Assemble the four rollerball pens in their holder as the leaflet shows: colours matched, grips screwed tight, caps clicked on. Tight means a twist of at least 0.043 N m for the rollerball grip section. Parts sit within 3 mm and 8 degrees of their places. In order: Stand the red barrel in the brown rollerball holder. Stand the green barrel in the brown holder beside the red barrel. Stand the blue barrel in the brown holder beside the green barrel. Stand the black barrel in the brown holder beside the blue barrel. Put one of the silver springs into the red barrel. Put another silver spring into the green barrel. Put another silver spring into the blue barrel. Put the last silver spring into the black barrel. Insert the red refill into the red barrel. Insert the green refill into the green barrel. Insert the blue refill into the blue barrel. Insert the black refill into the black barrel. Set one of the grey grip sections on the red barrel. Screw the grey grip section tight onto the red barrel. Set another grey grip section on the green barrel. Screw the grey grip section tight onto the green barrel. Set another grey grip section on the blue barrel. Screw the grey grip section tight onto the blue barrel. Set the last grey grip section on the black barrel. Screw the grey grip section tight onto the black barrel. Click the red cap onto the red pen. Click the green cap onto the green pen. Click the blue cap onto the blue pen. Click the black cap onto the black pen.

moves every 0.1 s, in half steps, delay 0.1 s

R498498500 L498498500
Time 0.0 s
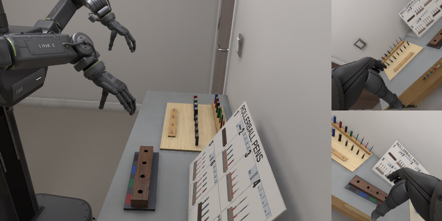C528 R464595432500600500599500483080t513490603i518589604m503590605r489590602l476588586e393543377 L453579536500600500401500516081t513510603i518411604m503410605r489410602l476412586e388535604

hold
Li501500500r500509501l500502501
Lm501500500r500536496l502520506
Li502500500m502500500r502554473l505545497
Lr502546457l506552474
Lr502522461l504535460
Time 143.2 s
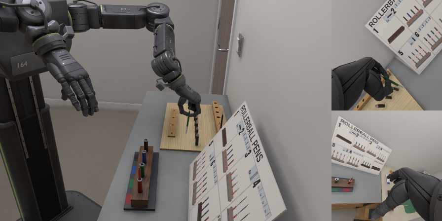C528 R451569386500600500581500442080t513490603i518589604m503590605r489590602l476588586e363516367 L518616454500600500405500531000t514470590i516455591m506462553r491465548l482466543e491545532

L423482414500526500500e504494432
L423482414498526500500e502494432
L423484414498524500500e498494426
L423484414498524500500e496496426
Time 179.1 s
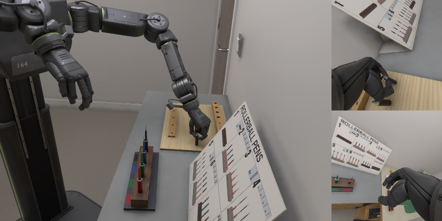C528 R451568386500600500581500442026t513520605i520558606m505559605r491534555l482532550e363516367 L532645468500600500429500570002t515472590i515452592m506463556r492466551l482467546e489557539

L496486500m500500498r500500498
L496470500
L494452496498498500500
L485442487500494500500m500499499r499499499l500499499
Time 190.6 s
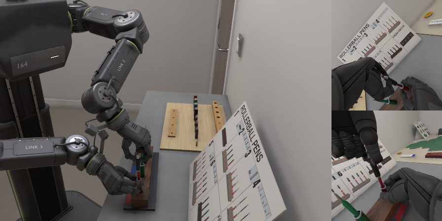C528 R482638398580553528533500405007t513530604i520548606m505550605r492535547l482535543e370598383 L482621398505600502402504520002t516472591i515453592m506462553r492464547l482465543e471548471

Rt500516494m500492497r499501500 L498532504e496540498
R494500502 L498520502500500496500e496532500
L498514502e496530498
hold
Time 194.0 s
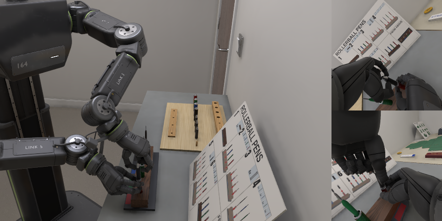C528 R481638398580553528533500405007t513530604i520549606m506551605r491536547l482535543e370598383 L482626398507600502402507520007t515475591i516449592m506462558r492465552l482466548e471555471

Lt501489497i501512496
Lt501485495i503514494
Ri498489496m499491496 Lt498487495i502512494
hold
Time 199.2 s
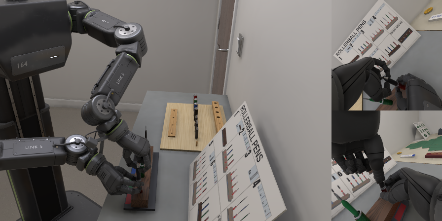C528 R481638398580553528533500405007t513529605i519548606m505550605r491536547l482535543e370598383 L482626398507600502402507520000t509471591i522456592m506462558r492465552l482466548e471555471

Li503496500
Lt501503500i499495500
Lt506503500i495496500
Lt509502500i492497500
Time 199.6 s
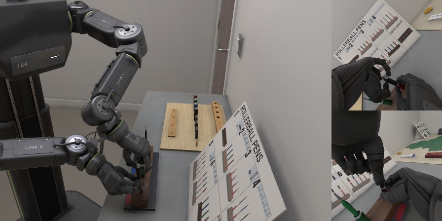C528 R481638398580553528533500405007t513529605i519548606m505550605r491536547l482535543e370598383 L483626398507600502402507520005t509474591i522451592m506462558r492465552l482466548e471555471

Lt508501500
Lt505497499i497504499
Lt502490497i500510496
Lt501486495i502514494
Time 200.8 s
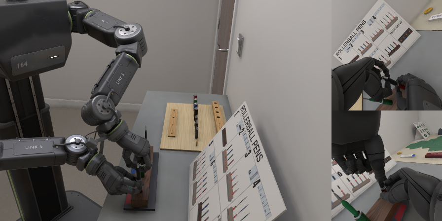C528 R481638398580553528533500405007t513529605i519548606m505550605r491536547l482535543e370598383 L482626398507600502402507520001t511472591i519454592m506462558r492465552l482466548e471555471

hold
Lt498498499i502501500
Lt496501499i504498500
Lt496502499i504497500
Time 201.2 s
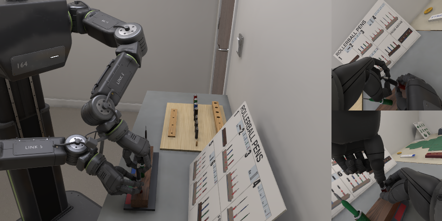C528 R481638398580553528533500405007t513529605i519548606m505550605r491536547l482535543e370598383 L482626398507600502402507520001t509472591i522455592m506462558r492465552l482466548e471555471

Lt499502500i501496500
Lt504502500i496496500
Lt508502500i492496500
Lt509502500i492498500
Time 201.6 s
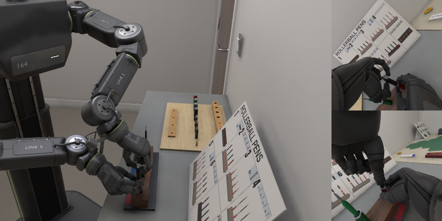C528 R481638398580553528533500405007t513529605i519548606m505550605r491536547l482535543e370598383 L483626398507600502402507520006t511474591i520450592m506462558r492465552l482466548e471555471

Lt506499499i496502499
Lt503493498i500508497
Lt501487496i502513495
Lt498487495i502513494
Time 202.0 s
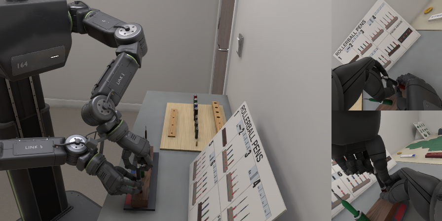C528 R481638398580553528533500405007t513529605i519548606m505550605r491536547l482535543e370598383 L482626398507600502402507520003t516473590i516453591m506462558r492465552l482466548e471555471

hold
Lt498487494
Li501512494
Li501512493
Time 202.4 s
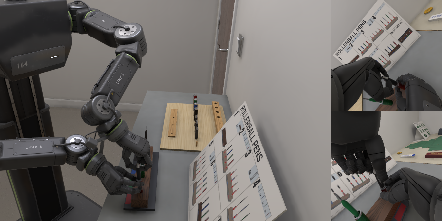C528 R481638398580553528533500405007t513529605i519548606m505550605r491536547l482535543e370598383 L482626398507600502402507520002t513472591i516454592m506462558r492465552l482466548e471555471

Lt501486493
hold
Lt502485493i498512493
Li497512493
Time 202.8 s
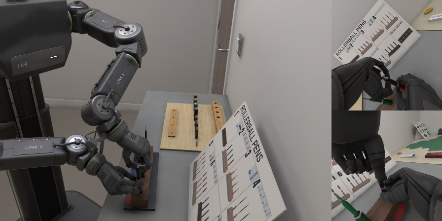C528 R481638398580553528533500405007t513529605i519548606m505550605r491536547l482535543e370598383 L482626398507600502402507520001t512472591i519454592m506462558r492465552l482466548e471555471

Lt497498499i502501500
Lt497500499i503499500
Lt496502499i503496500
Lt498502500
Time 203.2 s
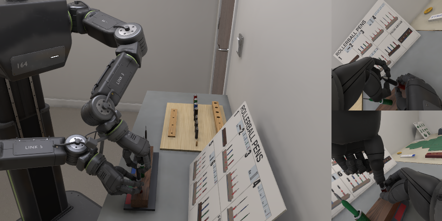C528 R481638398580553528533500405007t513529605i519548606m505550605r491536547l482535543e370598383 L482626398507600502402507520002t508472591i522454592m506462558r492465552l482466548e471555471

Lt502502500i498496500
Lt507502500i494496500
Lt510502500i492497500
Lt507501500i494500500
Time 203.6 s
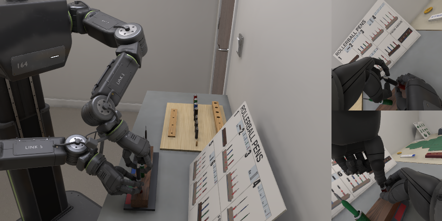C528 R481638398580553528533500405007t513529605i519548606m505550605r491536547l482535543e370598383 L482626398507600502402507520007t513475591i518449592m506462558r492465552l482466548e471555471

Lt504496498i498506498
Lt501489496i501512496
Lt501485495i503514494
Lt498487496
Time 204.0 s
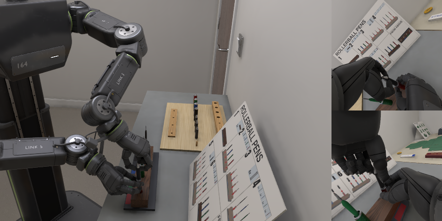C528 R481638398580553528533500405007t513529605i519548606m505550605r491536547l482535543e370598383 L482626398507600502402507520003t516473590i515454591m506462558r492465552l482466548e471555471

Lt498487495i502512494
hold
Rt499516494 Li502512493
Lt501486493
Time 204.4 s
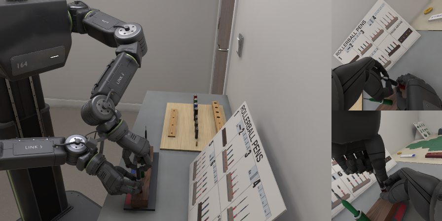C528 R481638398580553528533500405007t513529605i519548606m505550605r491536547l482535543e370598383 L482626398507600502402507520002t513473592i517454592m506462558r492465552l482466548e471555471

Li500512493
Lt501485493i499512493
Lt502485493
hold
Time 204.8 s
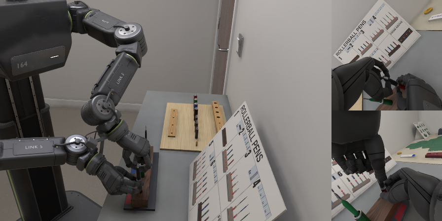C528 R481638398580553528533500405007t512529605i519548606m505550605r491536547l482535543e370598383 L482626398507600502402507520001t511472592i520455592m506462558r492465552l482466548e471555471

Lt497499499i502500500
Lt496501499i504497500
Lt496502499
Lt500502499i500496500
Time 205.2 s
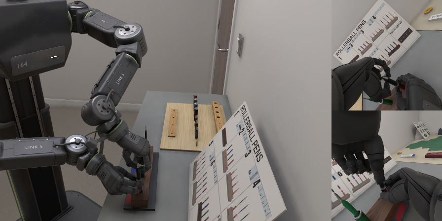C528 R481638398580553528533500405007t512529605i519548606m505550605r491536547l482535543e370598383 L482626398507600502402507520002t507473591i523453592m506462558r492465552l482466548e471555471

Lt505502500i495496500
Lt509502500i492496500
Lt509502500i493498500
Lt505498499i496503499
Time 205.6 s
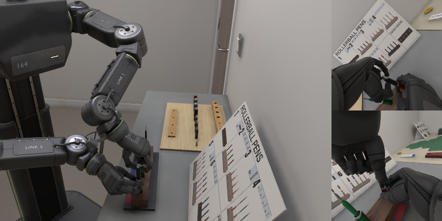C528 R481638398580553528533500405007t512529605i519548606m505550605r491536547l482535543e370598383 L482626398507600502402507520007t515475591i516449592m506462558r492465552l482466548e471555471

Lt502491497i500510497
Lt500486495i502514494
Lt498487495i502513494
hold
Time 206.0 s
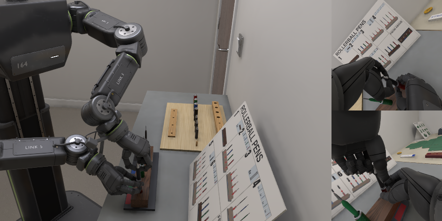C528 R481638398580553528533500405007t512529605i519548606m505550605r491536547l482535543e370598383 L482626398507600502402507520002t516473591i519454592m506462558r492465552l482466548e471555471

Li499510494
Lt500487494i499511493
Rt501516494 Li500512493
Lt501486494
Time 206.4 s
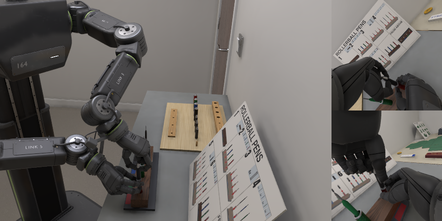C528 R481638398580553528533500405007t512529605i519548606m505550605r491536547l482535543e370598383 L482626398507600502402507520002t513472591i518454592m506462558r492465552l482466548e471555471

hold
Lt501485494i498512493
hold
Lt497498499i503501499
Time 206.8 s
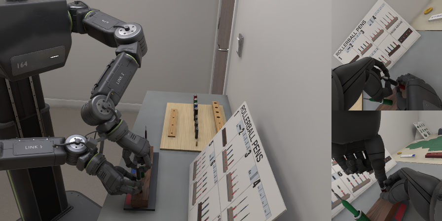C528 R481638398580553528533500405007t513529605i519548606m505550605r491536547l482535543e370598383 L482626398507600502402507520000t510471591i521455592m506462558r492465552l482466548e471555471

Lt497501499i503498499
Lt497503499i503496500
Lt499502499i501496500
Lt503502500i497496501
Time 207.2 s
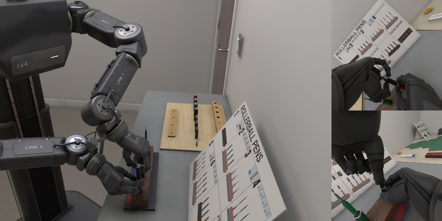C528 R481638398580553528533500405007t513529605i519548606m505550605r491536547l482535543e370598383 L483626398507600502402507520003t507473590i524452592m506462558r492465552l482466548e471555471

Lt508502500i493497500
Lt509502500i492498500
Lt507500499i495501499
Lt504494498i499507498
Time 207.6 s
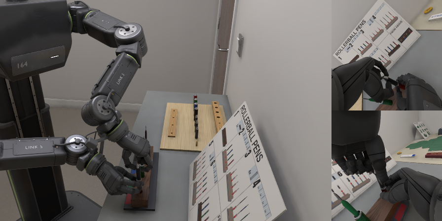C528 R481638398580553528533500405007t513529605i519548606m505550605r491536547l482535543e370598383 L482626398507600502402507520007t516475590i516449592m506462558r492465552l482466548e471555471

Lt501488496i502512495
Lt500486495i502514494
Lt498488496
Lt498488495
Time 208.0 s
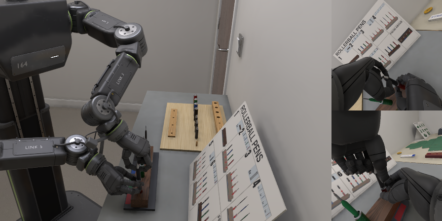C528 R481638398580553528533500405007t513530605i519548606m505550605r491536547l482535543e370598383 L482626398507600502402507520002t516473591i517454592m506462558r492465552l482466548e471555471

Lt499487494
hold
Lt501486494i500512493
hold
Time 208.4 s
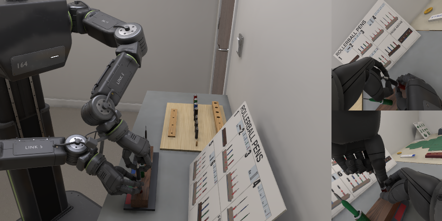C528 R481638398580553528533500405007t513529605i519548606m505550605r491536547l482535543e370598383 L482626398507600502402507520002t513473591i517454592m506462558r492465552l482466548e471555471

Lt501485494i499512493
hold
hold
Lt497499499i503500499
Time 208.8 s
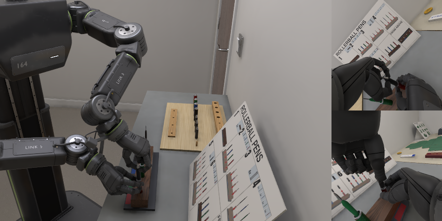C528 R481638398580553528533500405007t513529605i519548606m505550605r491536547l482535543e370598383 L482626398507600502402507520000t510471591i520455592m506462558r492465552l482466548e471555471

Lt496502499i504497499
hold
Lt501503499i499496500
Lt506503500i495496501
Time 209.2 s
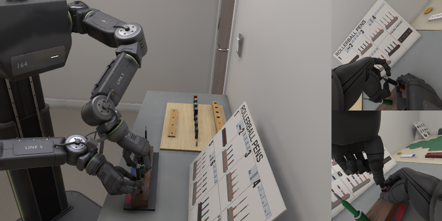C528 R482638398580553528533500405007t513529605i519548606m505550605r491536547l482535543e370598383 L483626398507600502402507520003t507473590i524452591m506462558r492465552l482466548e471555471

Lt509503500i492497500
Lt508501500
Lt505497499i497504499
Lt501490497i500511497
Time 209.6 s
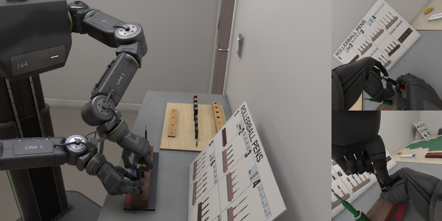C528 R481638398580553528533500405007t513530605i519548606m505550605r491536547l482535543e370598383 L482626398507600502402507520007t516475590i516450592m506462558r492465552l482466548e471555471

Lt501486495i502515494
Lt498487495
hold
Li502512493
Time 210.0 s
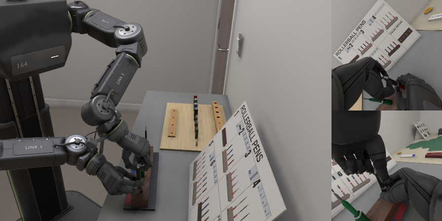C528 R481638398580553528533500405007t513529605i519548606m505550605r491536547l482535543e370598383 L482626398507600502402507520002t515473591i515454592m506462558r492465552l482466548e471555471

Lt499487494
Lt500486494
Li500512493
hold
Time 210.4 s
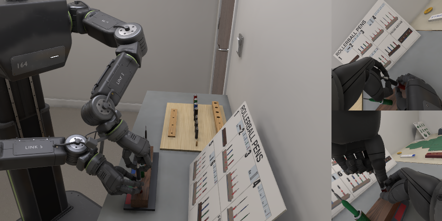C528 R481638398580553528533500405007t513529605i519548606m505550605r491536547l482535543e370598383 L482626398507600502402507520001t513472591i518454592m506462558r492465552l482466548e471555471

Lt502485493
Li497512493
Lt497498499i502501500
Lt496501499i504498500
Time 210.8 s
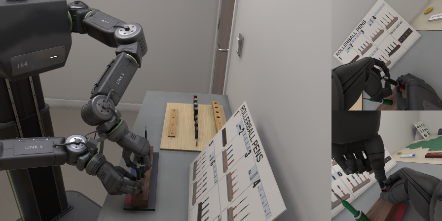C528 R481638398580553528533500405007t513529605i519548606m505550605r491536547l482535543e370598383 L482626398507600502402507520001t510472591i521455592m506462558r492465552l482466548e471555471

Lt496502499i504497500
Lt499502500i501496500
Lt504502500i496496500
Lt508502500i492496500
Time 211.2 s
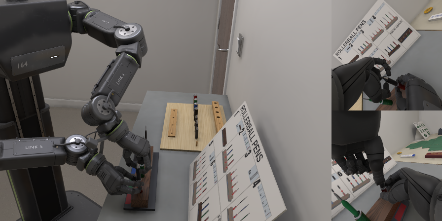C528 R481638398580553528533500405007t513529605i519548606m505550605r491536547l482535543e370598383 L483626398507600502402507520004t508474591i523451592m506462558r492465552l482466548e471555471

Lt509502500i492497500
Lt506499499i496502499
Lt503493498i500509497
Lt501487496i502514495
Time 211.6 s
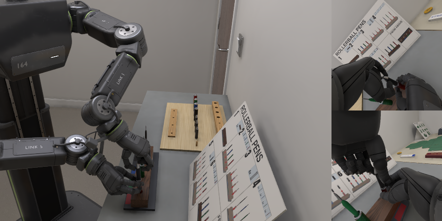C528 R481638398580553528533500405007t513530605i519548606m505550605r491536547l482535543e370598383 L482626398507600502402507520005t516474590i516452591m506462558r492465552l482466548e471555471

Lt498487495i502513494
hold
Lt498487494
Li501512493
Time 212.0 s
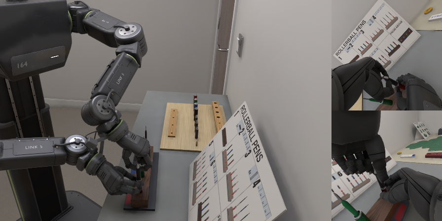C528 R481638398580553528533500405007t513529605i519548606m505550605r491536547l482535543e370598383 L482626398507600502402507520002t514473591i516454592m506462558r492465552l482466548e471555471

Lt500487494
Lt501486494
hold
Lt502486493
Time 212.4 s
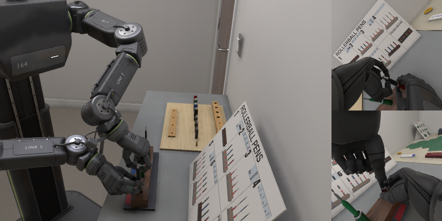C528 R481638398580553528533500405007t513529605i519548606m505550605r491536547l482535543e370598383 L482626398507600502402507520001t511472591i519454592m506462558r492465552l482466548e471555471

Lt503485493i497512493
Lt498498499i502501500
Lt497500499i504499500
Lt496502499i503497500
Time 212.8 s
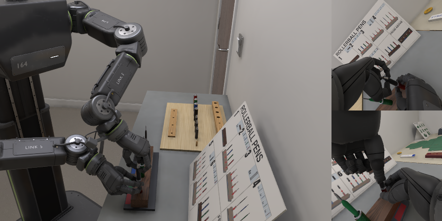C528 R481638398580553528533500405007t513529605i519548606m505550605r491536547l482535543e370598383 L482626398507600502402507520001t509472591i521455592m506462558r492465552l482466548e471555471

Lt498502500i502496500
Lt502502500i498496500
Lt507502500i494496500
Lt509502500i492497500
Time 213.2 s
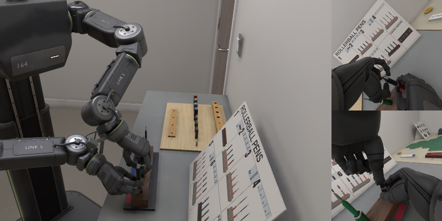C528 R481638398580553528533500405007t513530605i519548606m505550605r491536547l482535543e370598383 L483626398507600502402507520005t510474591i521450592m506462558r492465552l482466548e471555471

Lt507501500i494500500
Lt504496498i498506498
Lt501489496i501512495
Lt501485495i503514494
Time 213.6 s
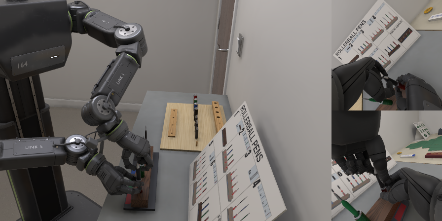C528 R481638398580553528533500405007t513530605i519548606m505550605r491536547l482535543e370598383 L482626398507600502402507520003t516473590i516453591m506462558r492465552l482466548e471555471

Lt498487496i502512495
Lt498488495
Lt498487494i502512493
hold
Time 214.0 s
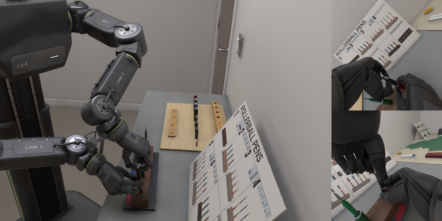C528 R481638398580553528533500405007t513529605i519548606m505550605r491536547l482535543e370598383 L482626398507600502402507520002t513473591i517454592m506462558r492465552l482466548e471555471

Lt501486493
Li500512493
Lt502485493i499512493
hold
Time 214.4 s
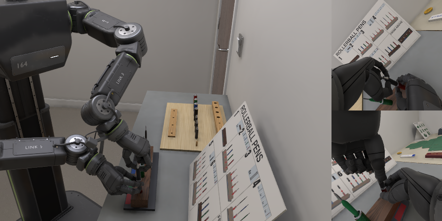C528 R481638398580553528533500405007t513529605i519548606m505550605r491536547l482535543e370598383 L482626398507600502402507520001t512472591i518454592m506462558r492465552l482466548e471555471

hold
Lt504490496i497508495
Lt501496498i500502498
Lt497502499i504497499
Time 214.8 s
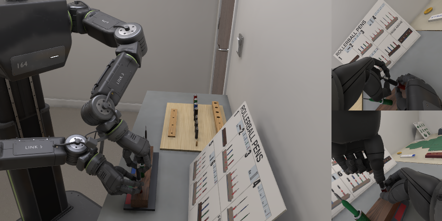C528 R481638398580553528533500405007t513529605i519548606m505550605r491536547l482535543e370598383 L482626398507600502402507520001t510472592i518454593m506462558r492465552l482466548e471555471

Lt497502499
Rt501515494i499489495m499492497 Lt500503499i501496500
Lt505503500i496496501
Lt508502500i493497501
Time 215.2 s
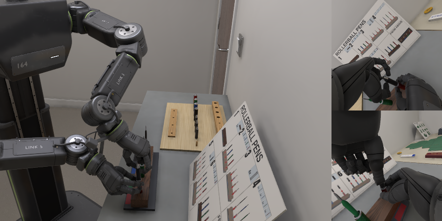C528 R482638398580553528533500405007t513529604i521548605m505550605r491536547l482535543e370598383 L483626398507600502402507520005t509474590i522451592m506462558r492465552l482466548e471555471

Lt499500500i501500500
Lt500499500i500499500m500500501r500500501
Lt501500500i497497500m500501504r500500502l500500501
Lt504500500i495496500
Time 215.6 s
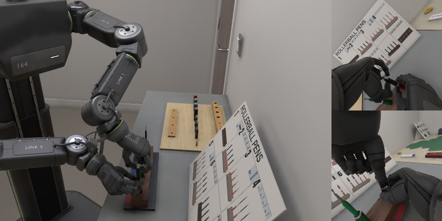C528 R482638398580553528533500405007t513529604i521547605m504550605r491536547l482535543e370598383 L483626398507600502402507520006t511475591i519449592m506463560r492465553l482466548e471555471

L496498502r500500502
L492498502t502500500
L490498503i499500500e498512498
L490500503r500501501
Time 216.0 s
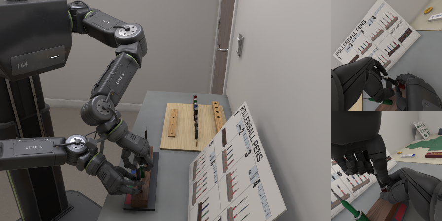C528 R482638398580553528533500405007t513529604i521547605m504550605r491536547l482535543e370598383 L482626398507600502402507520008t515475591i515446592m506463562r492465554l482466549e471555471

L494500502
Ll501501501
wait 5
L496496500
hold
